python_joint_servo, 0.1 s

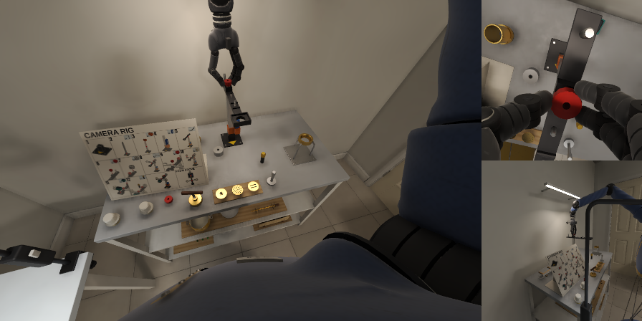R joints 137 17 -137 96 -56 41 -121, 803 -110 343, -1 0 -100, 25 -97 0, 22, tips 0 -20 177, 15 22 178, -15 25 178. Torso joints 630. Base. Camera 131 -20 659, 61 -13 -78, -22 -98 0
arm.servo_j([2.394, 0.291, -2.385, 1.680, -0.978, 0.724, -2.116])
arm.gripper.move(0.022)
arm.move_thumb(0.000, -0.020, 0.177)
arm.move_index(0.015, 0.022, 0.178)
arm.move_middle(-0.015, 0.025, 0.178)
torso.move(0.630)
base.move(0.000, 0.000, 0.000)

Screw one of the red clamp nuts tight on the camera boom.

arm.servo_j([2.354, 0.325, -2.311, 1.672, -1.065, 0.684, -1.709])
arm.gripper.move(0.005)
arm.move_thumb(0.000, 0.005, 0.164)
arm.move_index(0.015, -0.001, 0.169)
arm.move_middle(-0.015, 0.005, 0.170)
